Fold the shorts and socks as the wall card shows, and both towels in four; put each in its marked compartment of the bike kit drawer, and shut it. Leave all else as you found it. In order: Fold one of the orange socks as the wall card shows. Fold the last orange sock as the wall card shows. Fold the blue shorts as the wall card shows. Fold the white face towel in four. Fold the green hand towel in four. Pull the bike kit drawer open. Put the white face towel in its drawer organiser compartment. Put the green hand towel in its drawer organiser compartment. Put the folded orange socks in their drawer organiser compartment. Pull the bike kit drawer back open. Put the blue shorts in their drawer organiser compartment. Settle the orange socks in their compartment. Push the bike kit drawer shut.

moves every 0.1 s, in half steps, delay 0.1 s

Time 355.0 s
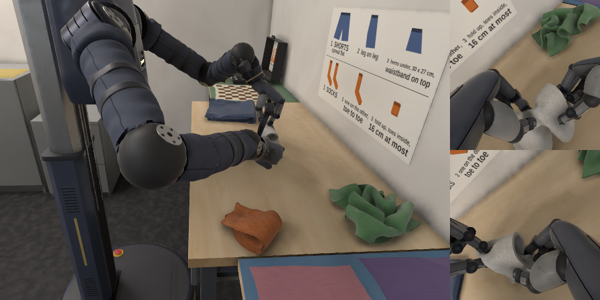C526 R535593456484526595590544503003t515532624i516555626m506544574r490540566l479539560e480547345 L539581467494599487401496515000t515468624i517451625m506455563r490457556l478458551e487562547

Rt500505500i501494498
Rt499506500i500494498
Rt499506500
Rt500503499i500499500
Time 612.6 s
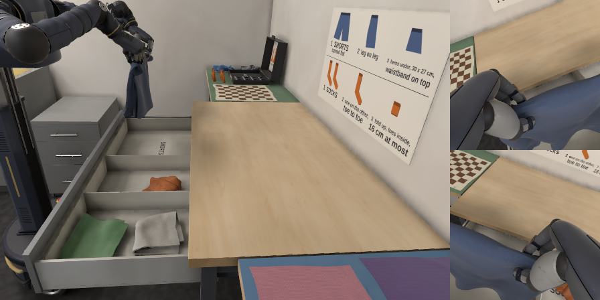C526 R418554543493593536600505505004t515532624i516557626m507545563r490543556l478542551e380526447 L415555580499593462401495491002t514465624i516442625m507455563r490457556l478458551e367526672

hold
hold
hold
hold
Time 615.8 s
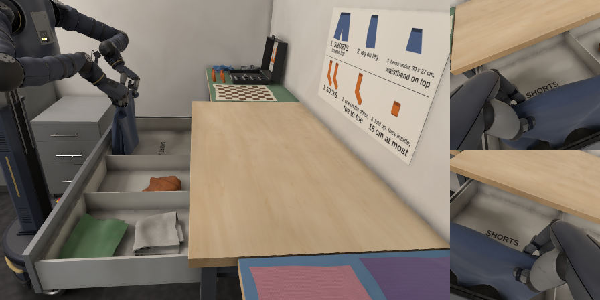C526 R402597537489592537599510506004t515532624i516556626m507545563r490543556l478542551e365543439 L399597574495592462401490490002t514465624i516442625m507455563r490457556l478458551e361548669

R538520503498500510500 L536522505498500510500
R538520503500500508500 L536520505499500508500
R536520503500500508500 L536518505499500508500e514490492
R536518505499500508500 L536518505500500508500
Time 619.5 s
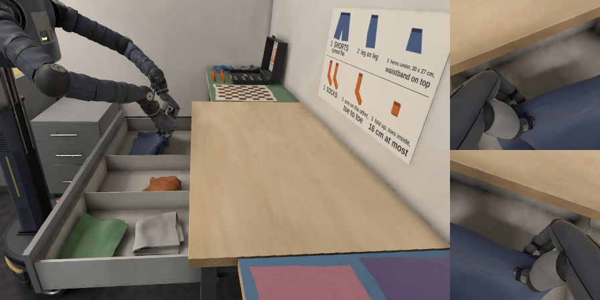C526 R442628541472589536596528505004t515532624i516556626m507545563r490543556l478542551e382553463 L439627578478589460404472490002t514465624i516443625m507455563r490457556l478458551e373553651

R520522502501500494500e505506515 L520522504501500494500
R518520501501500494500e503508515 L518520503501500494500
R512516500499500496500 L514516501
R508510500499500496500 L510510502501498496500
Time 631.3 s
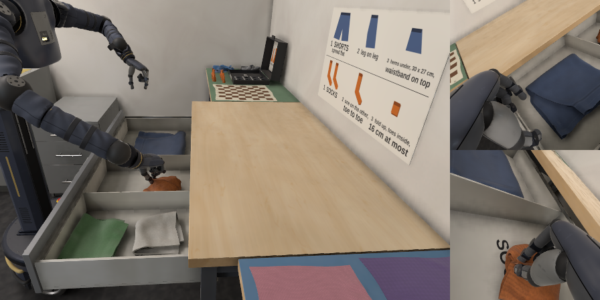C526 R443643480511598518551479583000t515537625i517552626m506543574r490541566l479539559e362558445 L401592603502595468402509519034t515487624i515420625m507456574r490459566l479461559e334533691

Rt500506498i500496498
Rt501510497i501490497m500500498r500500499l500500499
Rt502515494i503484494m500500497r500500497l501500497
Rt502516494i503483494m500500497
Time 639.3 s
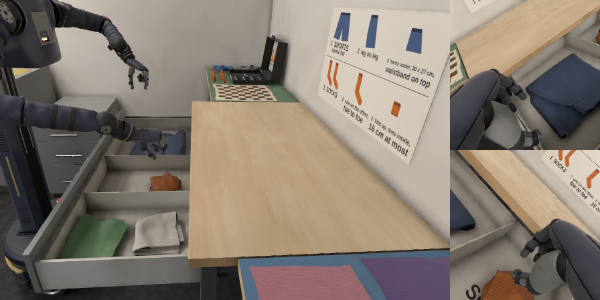C526 R446621488528595516582467547011t515528624i515565625m506544574r490540566l479540559e344562438 L401592603502595468402509519034t515487624i515420625m507456574r490459566l479461559e334533691

R474470477497510507500
R472470474497510507500
R471472472497510507500
R469474468497510507500
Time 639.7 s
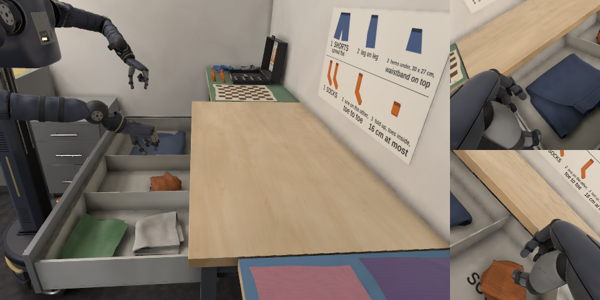C526 R440615483524596511587473541011t515528624i515565625m506544574r490540566l479540559e339558434 L401592603502595468402509520034t515487624i515420625m507456574r490459566l479461559e334532691

R468478466497510507500
R466482463497510507500
R466484465499508508500
R471486468497506507500
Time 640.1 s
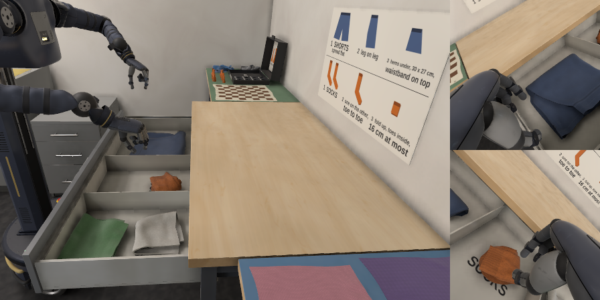C526 R432610474519598507592480534011t515528624i515565625m506544574r490540566l479540559e331548427 L401592603502595468402509519034t515487624i515420625m507456574r490459566l479461559e334532691

R478492476497506506500
R485496483
hold
hold
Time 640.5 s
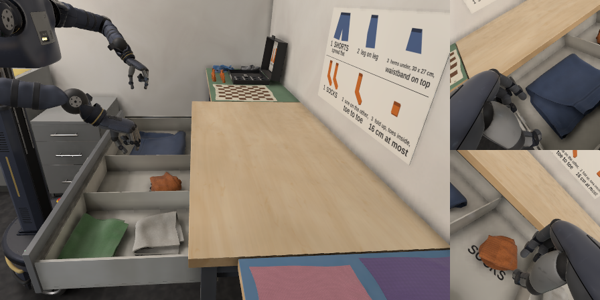C526 R428608470517598506593482532011t515528624i515565625m506544574r490540566l479540559e330543425 L401592603502595468402509519034t515487624i515420625m507456574r490459566l479461559e334532691

R500500500
hold
R494500501500502500500t500504500i500496500
R479498506500504498500
R460498509503506494500t500504500i500495500
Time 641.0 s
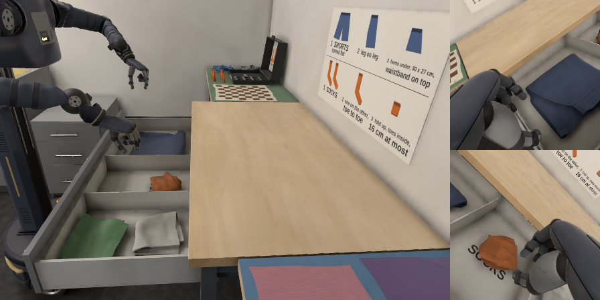C526 R428608470517598506593482531010t515529624i516564625m506544574r490540566l479540559e329542425 L401592603502595468402509519034t515487624i515420625m507456574r490459566l479461559e334532691

R444498516506510491500t500504500i501495500e450492495
R433498520506512491500t500504500i501495500e428512503
R427496521506512491500t500504500i501495500e405538517
R423496518506514491500t500504500i500495500e391550530
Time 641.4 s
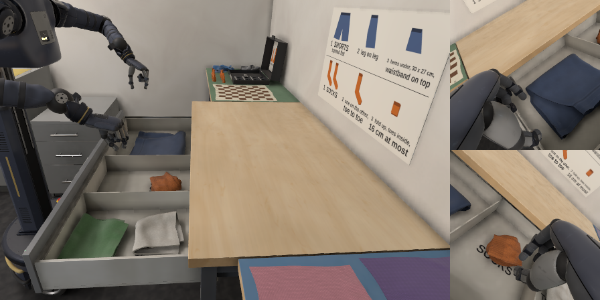C526 R417608474523597508594476524001t515534624i516558626m506544574r490540566l479540559e318542424 L401592603502595468402509520034t515487624i515420625m507456574r490459566l479461559e334532691

R424496516506514489500t500504500i500495500
R426498517506512489500t499504500i500496500
R430498517504512491500t499504500
R440498515503512493500t500504500
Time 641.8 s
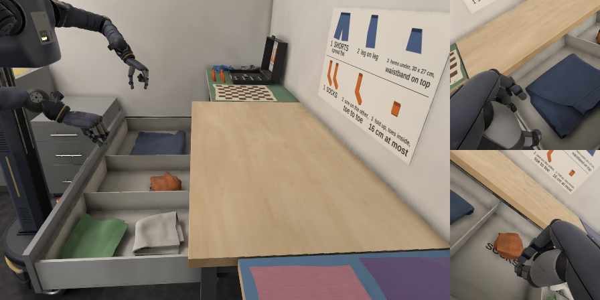C526 R401607477532594509594467513000t515539624i516553626m506544574r490540566l479540559e293552433 L401592603502595468402509520034t515487624i515420625m507456574r490459566l479461559e334532691

R455498512503508494500t501508498i502490497m500500499r500500499
R468500508503504496500t502518493i504480492m500500497r500500497l500500498
R485500503502502498500t501508497i502490497l501500497
R496500501t501503499i501497499m500500497r500500497
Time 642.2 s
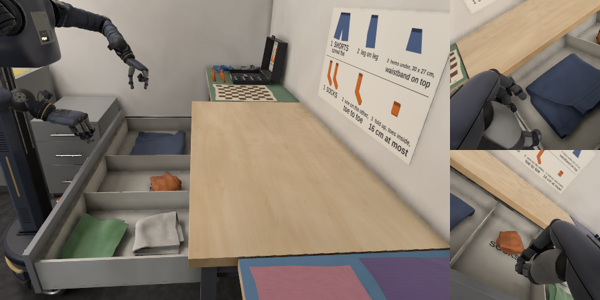C526 R390606480537593509593463506000t515541625i517550625m506544573r490540565l479540559e278555443 L401592604502595468402509519034t515487624i515420625m507456574r490459566l479461559e334532691

Rt500501499i500501500m500500497r500500497l500500498
Rt500502499m500500499r500500499l499500500
Rm500500502r500500501l500500502
Rt500504499m500500503r500500503
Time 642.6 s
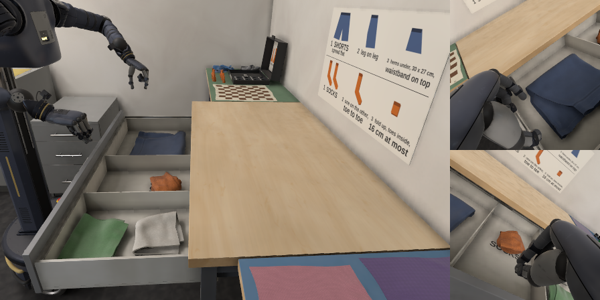C526 R390606480537592509593462506000t514538625i517550625m506544569r490540562l478540556e277555444 L401592603502595468402509519034t515487624i515420625m507456574r490459566l479461559e334532691

hold
hold
Rm500500501
Ri500501500
Rl500500501
Rt500503499
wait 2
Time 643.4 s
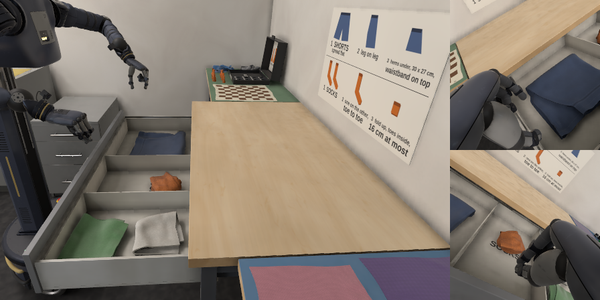C526 R390606480537592510593463506000t514538625i517550625m506544573r490540565l478540559e277555444 L401592603502595468402509519034t515487624i515420625m507456574r490459566l479461559e334532691

R485504503501500496500
R468506508501498492500
R451510511503496486500
R444514514505496485500
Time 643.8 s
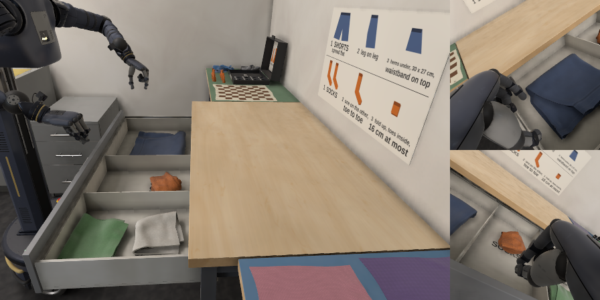C526 R386607481541591511591459507000t514538625i517550625m506544573r490540565l478540559e272555447 L401592603502595468402509519034t515487624i515420625m507456574r490459566l479461559e334532691

R444520514505496483500l501500499
R451524511505496483500
R459526511505496483500
R468528510505496483500
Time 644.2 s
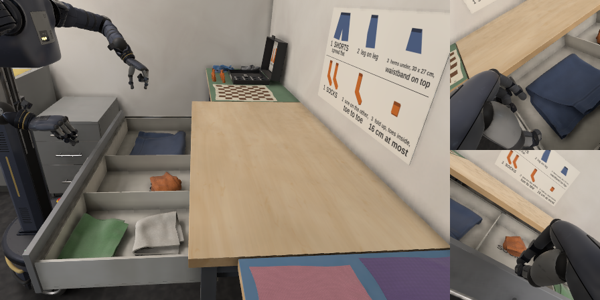C526 R375611484552584515584447508000t514538625i517550625m506544573r490540565l479540558e259552460 L401592604502595468402509519034t515487624i515420625m507456574r490459566l479461559e334532691

R474530509505494483500
R482530507505494485500
R493532507505498487500
R499536506505498487500
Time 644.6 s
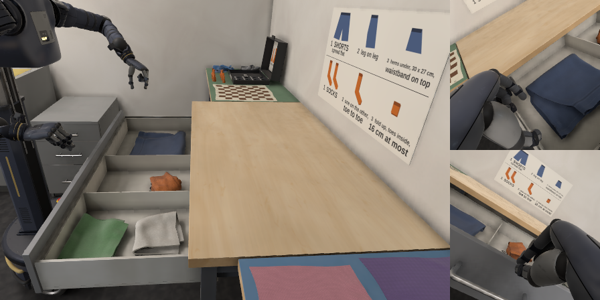C526 R370617487561577520577436508000t514538625i517550625m506544573r490540565l479540558e255554468 L401592604502595468402509519034t515487624i515420625m507456574r490459566l479461559e334532691

R503540507502498488500
R507542505500500488500
R511542504502500488500
R514540503502500490500
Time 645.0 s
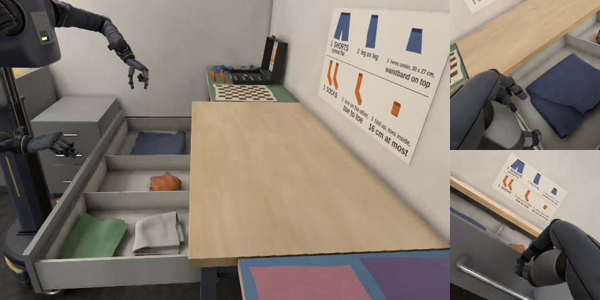C526 R371626488569570521570429507000t514538625i517550625m506544573r490540565l479540558e258562473 L401592603502595468402509519034t515487624i515420625m507456574r490459566l479461559e334532691

R514534501501500494500
R512524500501500496500
R508512501
hold
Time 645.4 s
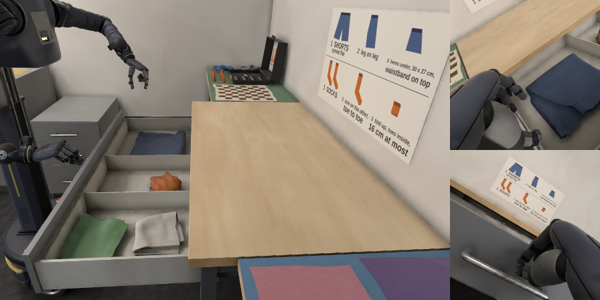C526 R374632488572566522566426507000t514538625i517550625m506544573r490540565l479540558e263569476 L401592603502595468402509519034t515487624i515420625m507456574r490459566l479461559e334532691

hold
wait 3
R498500498
hold
R500500498
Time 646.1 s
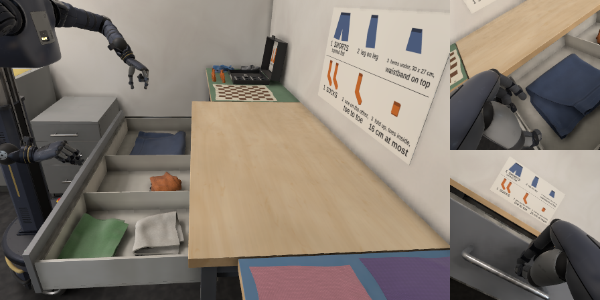C526 R374632488572566522567426507000t514538625i517550625m506544573r490540565l479540558e263570476 L401592603502595468402509519034t515487624i515420625m507456574r490459566l479461559e334532691

hold
Ri500502500
hold
hold
Ri500502500
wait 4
R508500501
R514500501
R518500501
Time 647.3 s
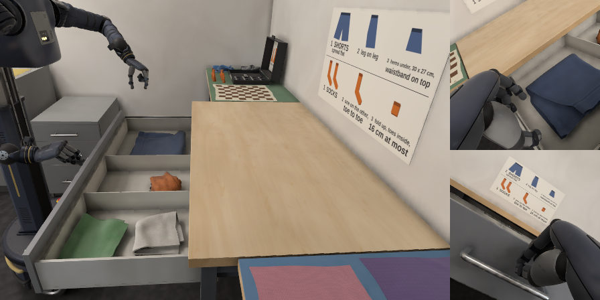C526 R376632488572566522567426507000t514538625i517550625m506544573r490540565l479540558e264571475 L401592604502595468402509519034t515487624i515420625m507456574r490459566l479461559e334532691

R518500503
R518500503i500502500
R518500501
R522500502
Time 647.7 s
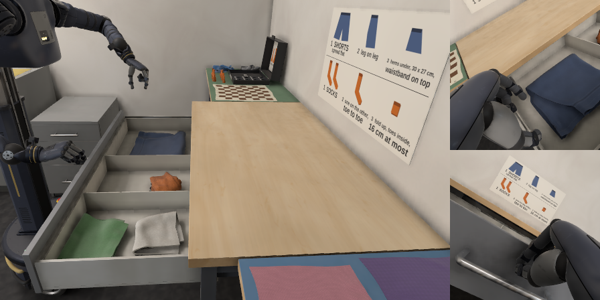C526 R379632489572566522567426507000t514538625i518550625m506544573r490540565l479540558e266572475 L401592603502595468402509519034t515487624i515420625m507456574r490459566l479461559e334532691

R528500503
R534500504
R542500504
R550500505t501504498m500500499
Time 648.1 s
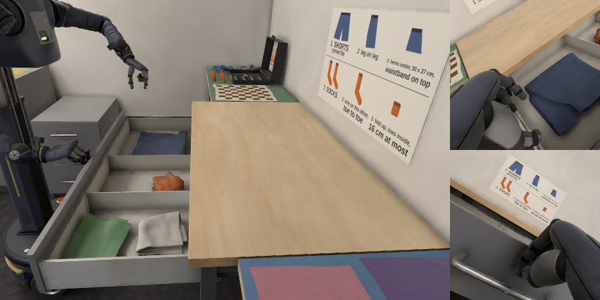C526 R385632489572566522567426507000t514537625i518547624m506544573r490540565l479540558e269575474 L401592603502595468402509520034t515487624i515420625m507456574r490459566l479461559e334532691

R556500506
R558500507r500500499
R558500507t500506498i500503500m500500499r500500498l500500499
R558500505i500503500m500500498r500501498l500500498
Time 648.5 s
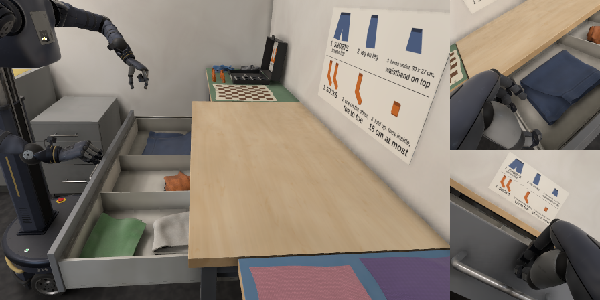C526 R396632491572566522567426507000t514536624i518547624m506544572r490540564l479540558e277580473 L401592603502595468402509519034t515487624i515420625m507456574r490459566l479461559e334532691

R560500507i500504500m500500497r500501498l500500498
R560500507r500501498
R560500507i500505501l500500499
R560500507i500505501m500500499
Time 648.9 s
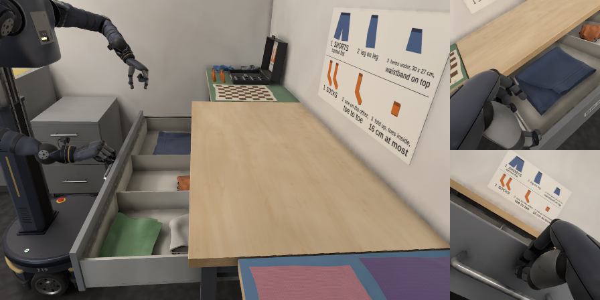C526 R408632492572566522567426507000t514536624i518546624m506544569r490541562l479540556e286584472 L401592603502595468402509519034t515487624i515420625m507456574r490459566l479461559e334532691

R560500507t500506498i500505501r500500499
R560500507t500505498i500505501
R560500507i500505501
R560500507i500506501
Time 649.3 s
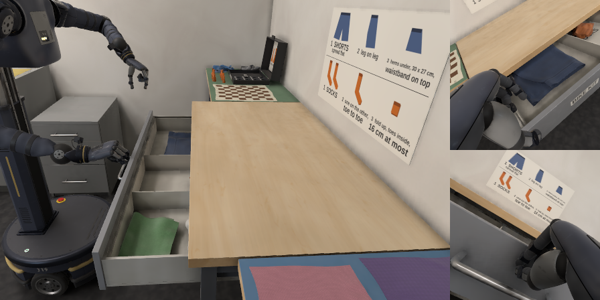C526 R421632493572566522567426507000t514536624i519546624m506544568r490541561l478540555e299589471 L401592603502595468402509519034t515487624i515420625m507456574r490459566l479461559e334532691

R558500507i500506501
R558500507i500506501
R560500507i500506501
R560500507i500506501
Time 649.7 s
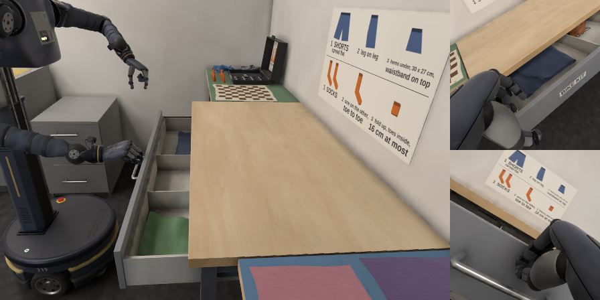C526 R432632494572566522567426507000t514536624i519546624m506544568r490541561l478540555e307591472 L401592603502595468402509519034t515487624i515420625m507456574r490459566l479461559e334532691

R560500507i500506501
R560498507i500506501
R560498507t500504498i500506501
R558500507i500507501
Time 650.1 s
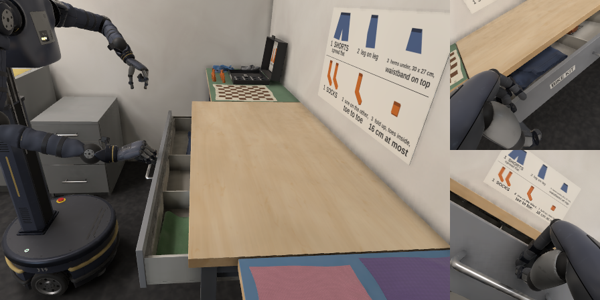C526 R444632495571566522567426507000t514536624i519546624m506544568r490541561l478540555e319592472 L401592603502595468402509519034t515487624i515420625m507456574r490459566l479461559e334532691

R558500507i500507501
R560500507i500507501
R560500507i500507501
R553500508i500507501
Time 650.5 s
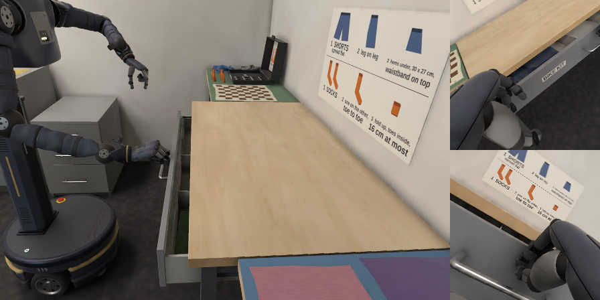C526 R456632497572566522567426507000t513535623i519546624m506544568r490541561l478540555e331592474 L401592603502595468402509519034t515487624i515420625m507456574r490459566l479461559e334532691

R546500506i500507501
R540498505i500507501
R536498505i500507501
R532498504i500507501
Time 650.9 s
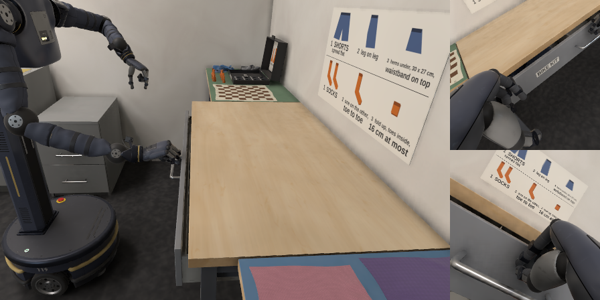C526 R465632498571566522567426507000t513536623i519546624m506544568r490541561l478540555e341591476 L401592603502595468402509519034t515487624i515420625m507456574r490459566l479461559e334532691

R528498505i500507501
R524498504i500507501
R520498504i500507501
R516500503i500507501
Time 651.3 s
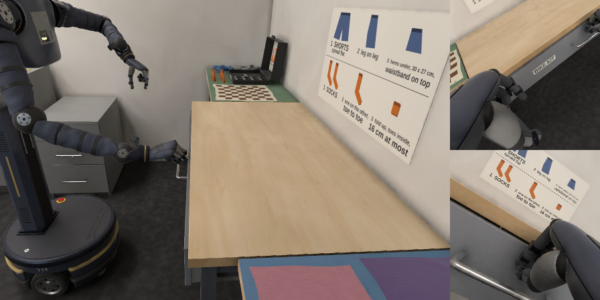C526 R470632498571567522567426507000t513536623i519546624m506544568r490541561l478540555e347589478 L401592603502595468402509519034t515487624i515420625m507456574r490459566l479461559e334532691

R516498503i500507501
R514498503t500504499i500507501
R510500502i500507501
Ri500507501
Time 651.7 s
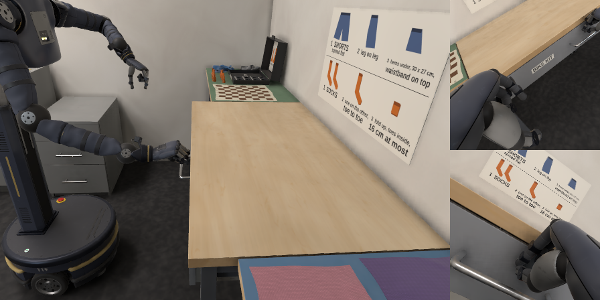C526 R473632498571566522567426507000t513536623i519546624m506544568r490541561l478540555e350588479 L401592603502595468402509519034t515487624i515420625m507456574r490459566l479461559e334532691

Ri500507501
Ri500507501
R504498503i500507501
Ri500507501
Ri500507501
R502498502t500502499i500507501 Lt500504500i500496500
R494498501t500489502i499520504m500500501r500500501 Lt500513500i500487500
R484498499t500467504i499545504m500500504r500500502l500500502 Lt500520500i500480500
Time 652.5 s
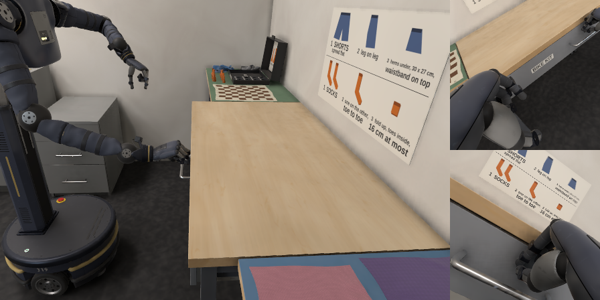C526 R473632498571566522567426507000t513536623i519547624m506544568r490541561l478540555e350588479 L401592603502595468402509519037t515489624i515417625m507456574r490459566l479461559e334532691

R472498497t501454499i499560498m500500506r500501503 Lt501518499i501482499
R466494496t501460495i498555495r500500503 Lt500513498i500488498
R462502495t502458492i498550490l500500502
R472494497t501482495i497538486 Lt500504499i500497499
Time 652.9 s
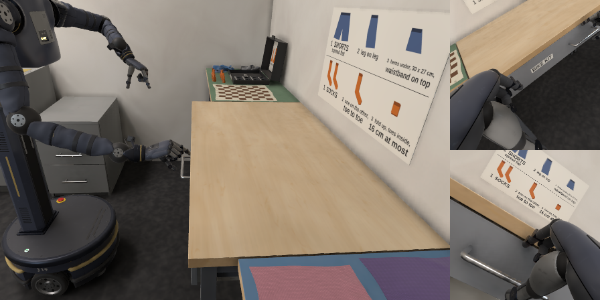C526 R465632498571567521567426507059t514493624i517591628m506544574r490541564l478540557e343590477 L400592603502595468402509520069t515510623i515396624m507456574r490459566l479461559e334532691

R470486498t500497500i497531486r500499501
R464486497t500503502i498523488r500499501l501500501
R458494494t500504502i500499500
R460494495i501489505r500500501
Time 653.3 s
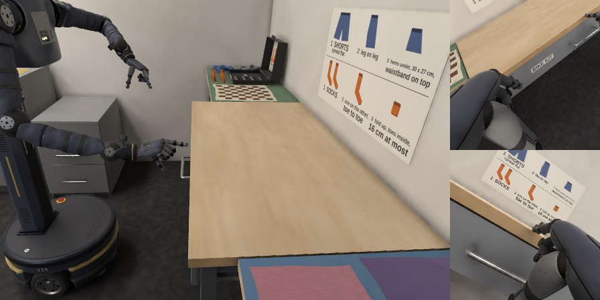C526 R458630497572566522567426507083t515484622i514621616m506544574r490540565l479539559e335592474 L401592604502595468402509519072t515512623i515394624m507456574r490459566l479461559e334532691

R462494495500500502500t500502501i501488506
R464492495499500504500i501494503
R464490497499500506500
R464490497499502506500t500501500
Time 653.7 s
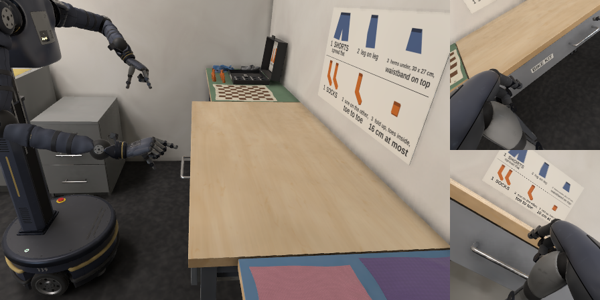C526 R449629496570568521568427507073t515487623i515606624m506544574r490540566l479540559e326592472 L401592603502595468402509519072t515513623i515394624m507456574r490459566l479461559e334532691

R464490495499502508500
R464488495499500508500
R467486494499500508500
R466484496499500508500
